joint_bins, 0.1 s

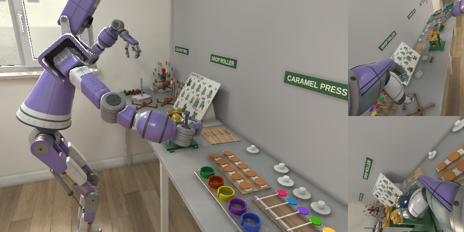R joints 58 52 -34 39 144 -75 1, 537 -365 172, -1 100 -2, 94 0 -34, 35, tips 15 22 124, 24 72 125, 5 72 125, -10 43 55. L joints 67 69 -4 107 95 -100 -11, 422 347 391, 0 1 -100, -77 64 0, 46, tips 15 -16 125, 24 -77 125, 6 -78 125, -10 -40 66. Torso joints 472. Base. Camera 112 -1348 592, 32 88 -35, 94 -34 1

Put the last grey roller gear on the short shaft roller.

139 118 127 100 122 117 117 53 128 128 128 128 128 128 128 128 128 128 128 128 127 128 128 128 128 128 128 122 128 128 128 128 128 128 128 128 128 128 128 128 128 128 128 128
